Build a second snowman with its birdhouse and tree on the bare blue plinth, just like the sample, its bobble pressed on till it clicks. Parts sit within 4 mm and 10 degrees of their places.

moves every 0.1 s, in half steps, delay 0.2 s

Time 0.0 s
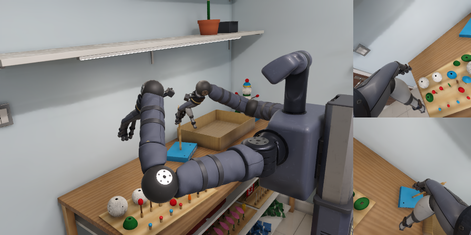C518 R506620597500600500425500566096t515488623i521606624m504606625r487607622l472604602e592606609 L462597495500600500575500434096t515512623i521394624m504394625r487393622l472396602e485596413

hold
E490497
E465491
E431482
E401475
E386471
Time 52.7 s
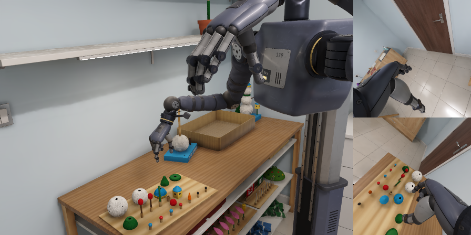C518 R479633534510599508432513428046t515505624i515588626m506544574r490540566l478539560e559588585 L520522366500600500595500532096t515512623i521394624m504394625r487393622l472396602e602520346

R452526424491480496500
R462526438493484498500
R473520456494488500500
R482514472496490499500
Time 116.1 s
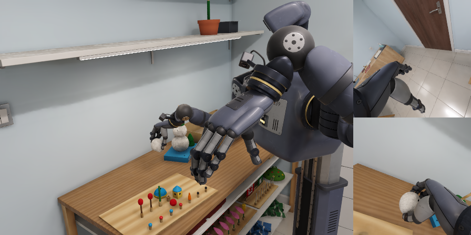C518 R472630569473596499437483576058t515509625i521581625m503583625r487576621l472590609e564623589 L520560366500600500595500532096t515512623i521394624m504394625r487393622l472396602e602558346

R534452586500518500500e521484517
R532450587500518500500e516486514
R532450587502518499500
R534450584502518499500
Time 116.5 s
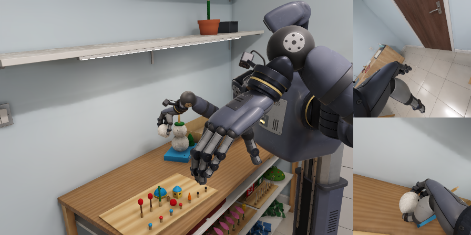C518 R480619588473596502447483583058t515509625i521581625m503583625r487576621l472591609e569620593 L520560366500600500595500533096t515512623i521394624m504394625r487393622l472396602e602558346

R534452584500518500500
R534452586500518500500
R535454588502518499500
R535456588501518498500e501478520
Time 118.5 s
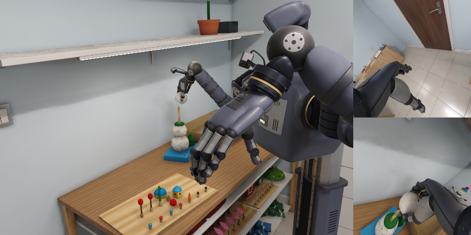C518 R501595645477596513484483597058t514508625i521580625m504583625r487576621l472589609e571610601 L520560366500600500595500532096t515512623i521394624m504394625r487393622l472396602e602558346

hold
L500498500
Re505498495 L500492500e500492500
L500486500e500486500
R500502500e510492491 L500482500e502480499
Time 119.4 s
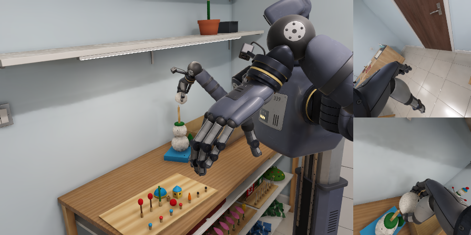C518 R501595645477596513484483597058t514508625i521580625m504583625r487576621l472588610e573608600 L520555366500600500595500532096t515512623i521394624m504394625r487393622l472396602e602554346

Re516480481 L502462499e500462500
Re517478481 L500460500e500458500
Re517476481 L500458500e500458500
Rt502521498e517474481 L500456500e500456500
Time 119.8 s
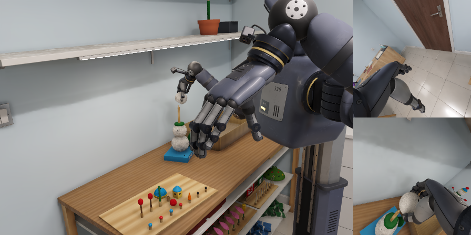C518 R501595645477596513484483597058t514508625i521580625m504583625r487576621l472588610e576604596 L520547366500600500595500533096t515512623i521394624m504394625r487393622l472396602e602547346

Re516474481 L500456500e500456500
Re516474481 L500456500e498458501
Re514474482 L500458500e500458500
Re514474482 L500460500e500458500
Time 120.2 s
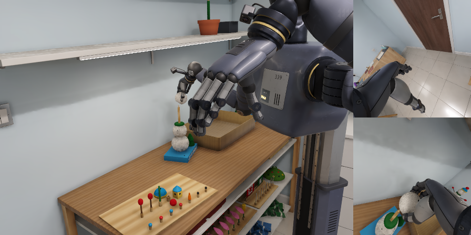C518 R501595645477596513484483597058t515508625i521580625m504582625r487576621l472588610e579599592 L520537366500600500595500533096t515512623i521394624m504394625r487393622l472396602e602537346

Re512472482 L500462500e502460499
Re510474483 L500464500e502464499
R502498499e508478485 L500468500e502468499
Re508482490 L500474500e500474500
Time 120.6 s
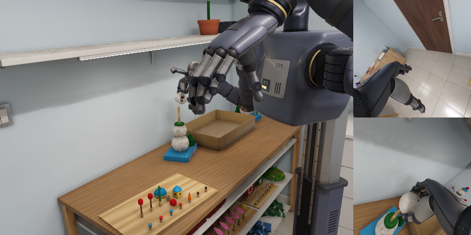C518 R501595645477596513484483597058t515508625i521580625m504582625r487576621l472588610e582593588 L520529366500600500595500532096t515512623i521394624m504394625r487393622l472396602e602528346

Re506484492 L500478500e500478500
Re504486493 L500482500e500482500
R500498500 L500488500e500488500
L500494500
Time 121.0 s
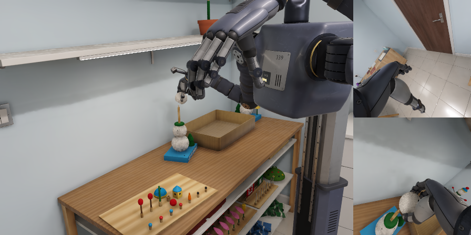C518 R501595645477596513484483597058t515508625i521580625m504582625r487576621l472588610e583588586 L520523366500600500595500532096t515512623i521394624m504394625r487393622l472396602e602522346

hold
hold
hold
R498498499503504489500
R496498499506506478500
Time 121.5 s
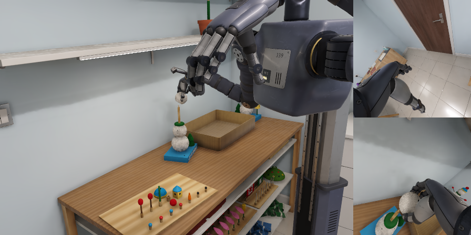C518 R501595645477596513484483597058t515508625i521580625m504582625r487576621l472588610e584587585 L520522366500600500595500533096t515512623i521394624m504394625r487393622l472396602e602521346

R493498498507506473500
R491498496508506471500
R491498496508508469500
R493498498507508467500
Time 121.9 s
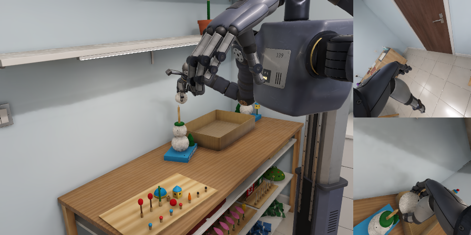C518 R501594645492598518485481597058t515508625i521580625m504582625r487576621l472588610e580585589 L520522366500600500595500532096t515512623i521394624m504394625r487393622l472396602e602521346

R493498498507508467500
R493500498508508469500e465468530
R493500498508508471500
R496500499507506473500
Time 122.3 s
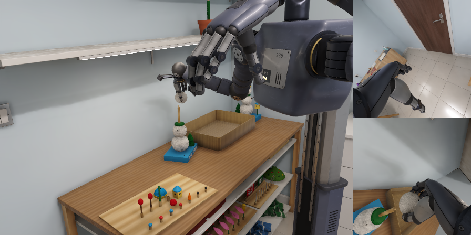C518 R500594644517596524486479597058t515508625i521580625m504582625r487576621l472588610e572579596 L520522366500600500595500532096t515512623i521394624m504394625r487393622l472396602e602521346

R498500499505504480500
R498498499503504487500
R499498498502502493500
hold
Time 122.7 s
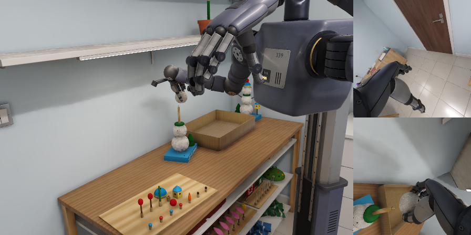C518 R500594644535590527486476596058t515508625i521580625m504582625r487576621l472588610e566574600 L520522366500600500595500532096t515512623i521394624m504394625r487393622l472396602e602521346

hold
hold
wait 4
R500500500
hold
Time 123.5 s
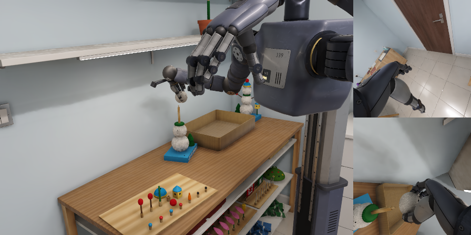C518 R500594644537589528486476596058t515508625i521580625m504582625r487576621l472588610e564573601 L520522366500600500595500532096t515512623i521394624m504394625r487393622l472396602e602521346

R498500499
hold
R500500500
hold
R499500498
R486502485498498499500
R475506476
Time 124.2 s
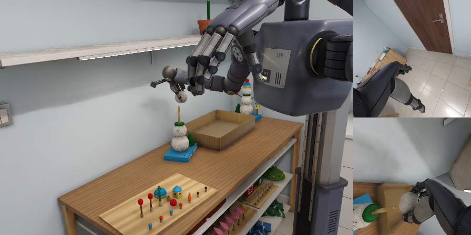C518 R499594644537589528486476596058t515508625i521580625m504582625r487576621l472588610e564573601 L520522366500600500595500532096t515512623i521394624m504394625r487393622l472396602e602521346

R478512479
R489518489500498500500
R497520497i498487499r501499501
R502520499
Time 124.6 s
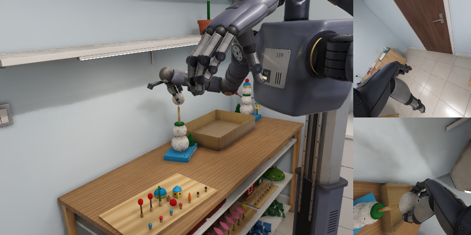C518 R495596640537589527485477596058t515508625i521580625m504582625r487576621l472588610e561574600 L520522366500600500595500533096t515512623i521394624m504394625r487393622l472396602e602521346

R500520500
R500518500r501500500
R500510500
hold
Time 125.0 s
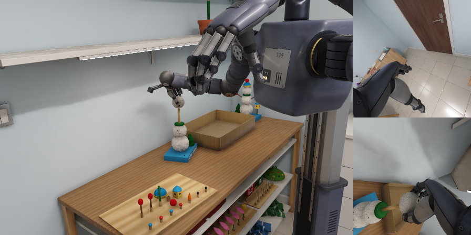C518 R495600640537589527484477596058t515508625i520580626m504582625r488576622l472588610e561575599 L520522366500600500595500532096t515512623i521394624m504394625r487393622l472396602e602521346

R500500500
hold
R500504500
R500524500e502502499
R500550500e504508493
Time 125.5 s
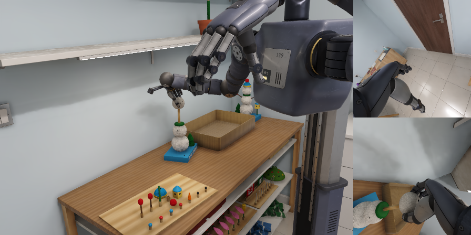C518 R495601640537589527484477596058t515508625i520580626m504582625r488576622l472588610e561576598 L520522366500600500595500532096t515512623i521394624m504394625r487393622l472396602e602521346

R500566500e505516486
R500572500e502520483
R500564500
R499552498
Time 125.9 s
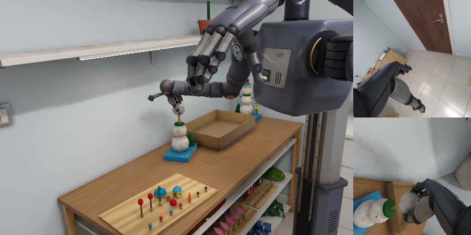C518 R495612640537589527485477596058t515508625i520580626m504583625r488576622l472588610e562578597 L520522366500600500595500532096t515512623i521394624m504394625r487393622l472396602e602521346

R499534498500500500500
R500522500t501516499i500490499m500495499r500499500
R500510500t500505500i500497500m500498500
R500504500t500499500i500501500m500501500r500501500
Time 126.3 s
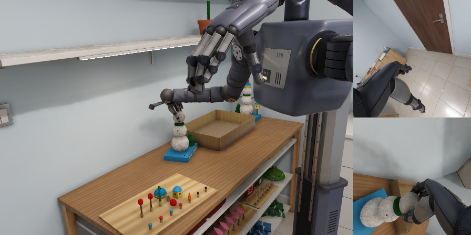C518 R495622640537589527485477596059t515508625i520581626m504583625r488576622l472588610e562581594 L520522366500600500595500532096t515512623i521394624m504394625r487393622l472396602e602521346

Rt500498500i499502500m500502500r500503500l500502499
Rt500497500i499503500m500503500r500504500l500504499
Rt500496500i500504500m500504500r500505500l500505498
Rt500494500i501510500m500508500r500515500l500507497
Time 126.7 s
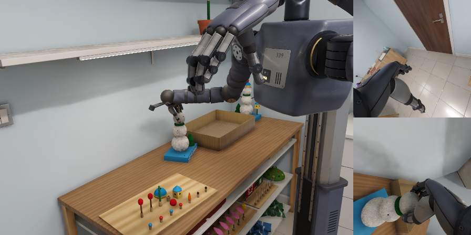C518 R495623640537589527485477596063t515506625i520583626m504585625r488578622l473588610e562581593 L520522366500600500595500532096t515512623i521394624m504394625r487393622l472396602e602521346

Rt500496500
Rr500509499l499504499
Rr500502499
Rt500501500
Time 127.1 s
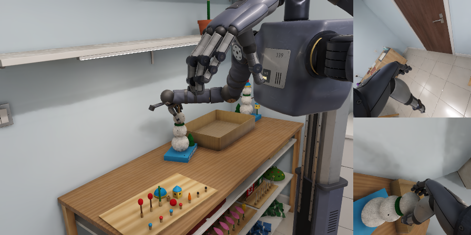C518 R495623640537589527485477596077t515500625i521592626m504592625r488593622l473591608e562581593 L520522366500600500595500533096t515512623i521394624m504394625r487393622l472396602e602521346

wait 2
R499496498
R494474493
R487450491t500502500i500498500m500498500r500498500l500498501
R482438486t500503500i500501500m500499500
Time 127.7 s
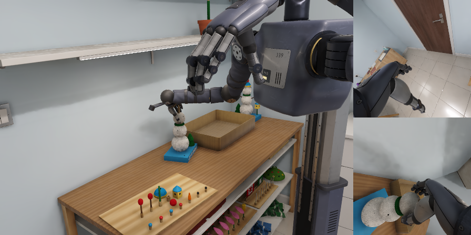C518 R495623640537589527485477596077t515501625i521593626m504593625r488593622l472594607e562581593 L520522366500600500595500532096t515512623i521394624m504394625r487393622l472396602e602521346

R474442480498500501500t500510500i500497500m500497500
R455468465495498505500t500501500i500501500m500499500e463492500
R434500450494498510500t500507500i500496500m500497500
R425516440493496512500t500496500i500499500m501500500 L500500500
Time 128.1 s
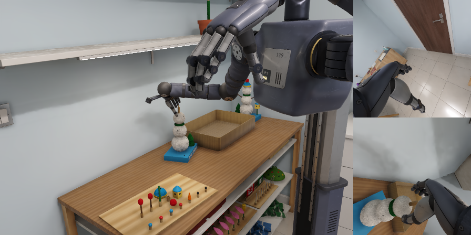C518 R491611637536589527485477596072t515505625i521592626m504591625r488592622l472592608e558579595 L520522366500600500595500532096t515512623i521394624m504394625r487393622l472396602e602521346

R428522433491496513500
R440528425491496513500m500501500
R454532417491496513500
R474538412492496515500
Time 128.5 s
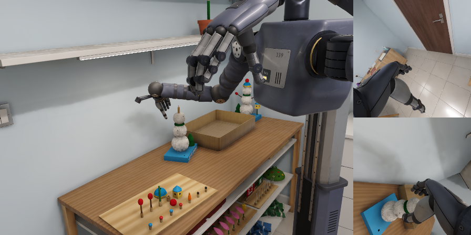C518 R476613624528593523484481597070t515505625i521590626m504590625r488591622l472592608e547581590 L520522366500600500595500532096t515512623i521394624m504394625r487393622l472396602e602521346

R487542408492496515500e508532462
R499544407491496513500
R504544408491496513500
R505546407491496513500
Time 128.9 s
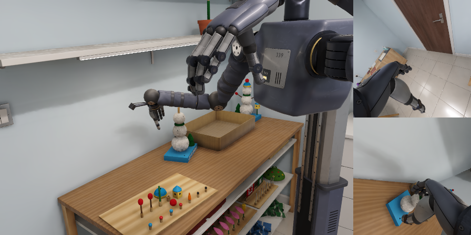C518 R469622605518597518483485597072t515504625i521590626m504590625r488591622l472592608e545588581 L520522366500600500595500533096t515512623i521394624m504394625r487393622l472396602e602521346

R505546407491496513500
R504544408491496513500
R504544408491496513500e517524458
R504546408492496510500e515522458
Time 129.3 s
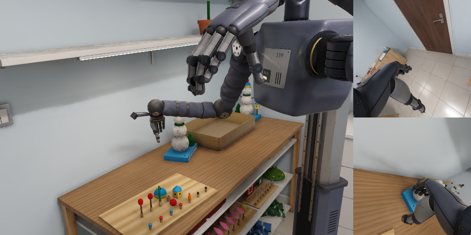C518 R469631585509599512481490598072t515504625i521590626m504590625r488591622l472592608e549595571 L520522366500600500595500533096t515512623i521394624m504394625r487393622l472396602e602521346

R505546407492496510500e517520456
R506548409491496513500
R508550411491496513500
R511552412491496513500
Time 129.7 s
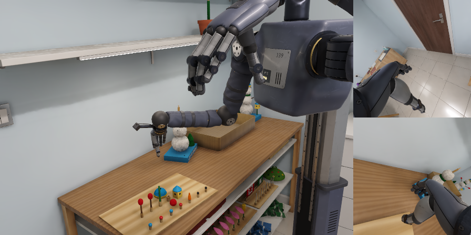C518 R470641565500600507479493597072t515504625i521590626m504590625r488591622l472592608e553600561 L520522366500600500595500533096t515512623i521394624m504394625r487393622l472396602e602521346

R511554414491496513500
R514558415491496513500e519510464
R515558419493496512500e506504486
R511552441494496508500e498502494
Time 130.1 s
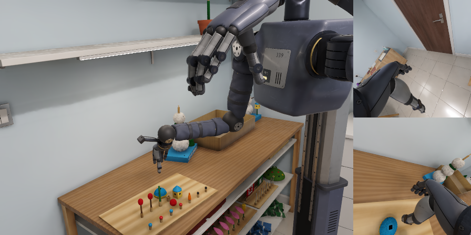C518 R471652545490599500476497597072t515504625i521590626m504590625r488591622l472592608e557604551 L520522366500600500595500532096t515512623i521394624m504394625r487393622l472396602e602521346

R505542465495498505500e493500498
R502524483e494498502
hold
hold
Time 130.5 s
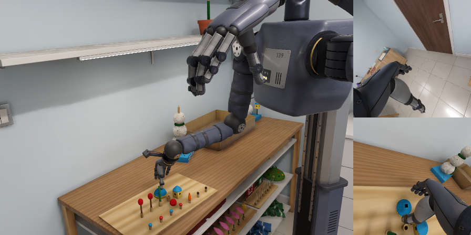C518 R473663532483599496474500597072t515504625i521590626m504590625r488591622l472592608e558604548 L520522366500600500595500533096t515512623i521394624m504394625r487393622l472396602e602521346

hold
hold
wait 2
R500516500
R500532500
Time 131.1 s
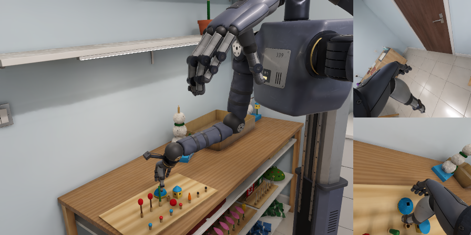C518 R473664531483598495474500597072t515504625i521590626m504590625r488591622l472592608e557604549 L520522366500600500595500532096t515512623i521394624m504394625r487393622l472396602e602521346

R500540500
R498538501t500503500i500498500m500496500r500496500l500496501
R498534499t500511500i500491500m500489500r500488500l500489501e484498502
R498528499i500491500l500494500e478496512
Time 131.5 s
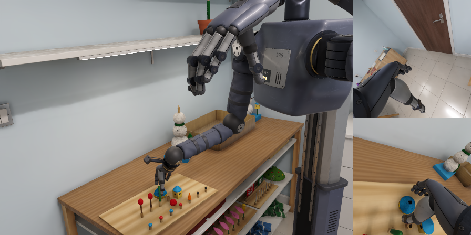C518 R473670531483598495474500597072t515504625i521590626m504590625r488591622l472592608e557604547 L520522366500600500595500533096t515512623i521394624m504394625r487393622l472396602e602521346

R499516502t500503500i500492500m500495500r500495500l500496500e484496511
Rt500502500m500498500r500498500
Rt500504500i500499500m500498500r500496500l500495500
Rt501516498i500494499m500495499
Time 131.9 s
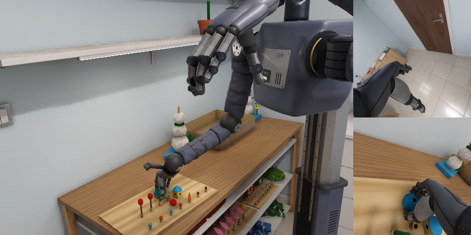C518 R473676531483598496474500597053t515512625i521581626m504580625r488580622l472583609e554604548 L520522366500600500595500533096t515512623i521394624m504394625r487393622l472396602e602521346

Rt502525495i500489498m500493498
Rt501518497i500492499m500493499
Rt500514498i500492499m500492499r500496500l500496500
Rt499509499i500494499m500493500
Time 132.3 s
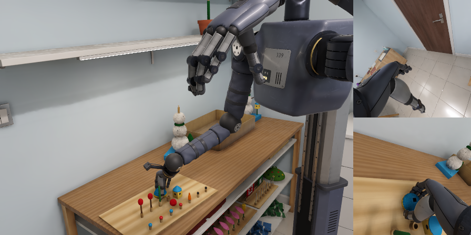C518 R473676531483598496474500597048t516517624i521579626m504580625r488577622l472578609e553604548 L520522366500600500595500532096t515512623i521394624m504394625r487393622l472396602e602521346

Rt499506499i500495499
Rt500504500i500497500m500494500
R501498502t500503500i500498500m500495500
R500476516500498500500t500503500i500499500
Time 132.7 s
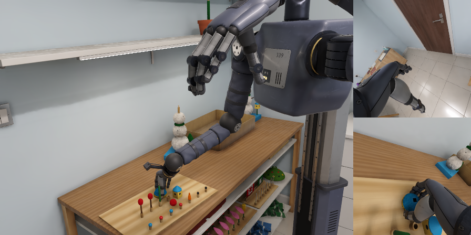C518 R473676531483598496474500597050t515515624i521578625m504580626r488573622l472575609e553604548 L520522366500600500595500533096t515512623i521394624m504394625r487393622l472396602e602521346

R497452536500496500500m500497499
R496438559500494500500t500503500i499500500
R497434578500492500500
R496434584500490500500
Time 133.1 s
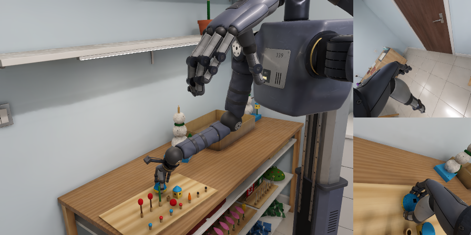C518 R472669536483598495472500596051t515513625i521578625m504579626r488573622l472574609e555603553 L520522366500600500595500533096t515512623i521394624m504394625r487393622l472396602e602521346

R494436585500490500500t500503500e515468583
R495438586500490500500e512462582
R497440588499490498500t500502500e516460579
R499442587500490500500e516456574
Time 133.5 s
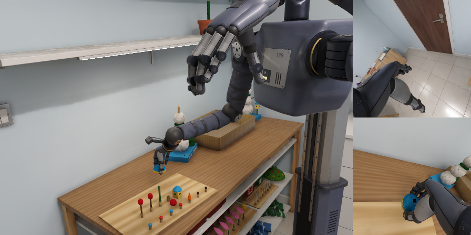C518 R471655554483598494465500594051t515513625i520579625m504579625r488573622l472574609e559598569 L520522366500600500595500532096t515512623i521394624m504394625r487393622l472396602e602521346

R500444589500492500500
R500444591500492500500t500503500
R500444591500490500500
R498444592500490500500
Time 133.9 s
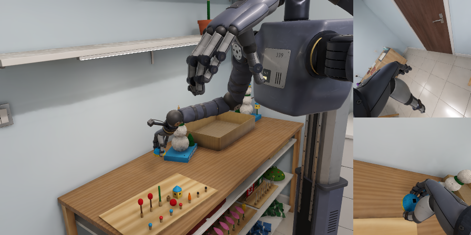C518 R471642573484598493459500591051t515512625i520579625m504579625r488573622l472574609e563589585 L520522366500600500595500532096t515512623i521394624m504394625r487393622l472396602e602521346

R498444592500490500500e518438557
R500444591500492500500e519438553
R500444589502492499500
R500444589502490499500
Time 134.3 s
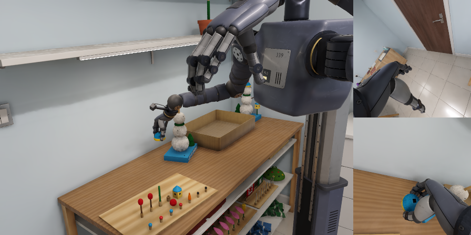C518 R471630593485598491452500588051t515512625i520579625m504579625r488573622l472574609e567577598 L520522366500600500595500532096t515512623i521394624m504394625r487393622l472396602e602521346

R500444591500490500500
R503446593500492500500t499503499i501500500
R509446591501492502500e522460519
R522448587502490501500e531464514
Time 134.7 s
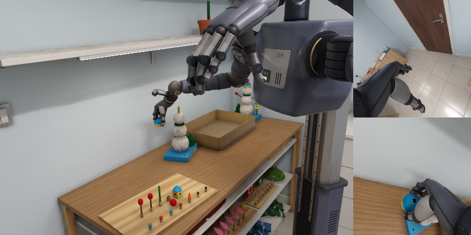C518 R471618612486598490446500584051t515512625i520579625m504579625r488573622l472574609e572566606 L520522366500600500595500532096t515512623i521394624m504394625r487393622l472396602e602521346

R536450585502490499500e539478506
R551456581500490500500e545506492
R564460574500490500500e549524480
R572466567500492500500e547530475
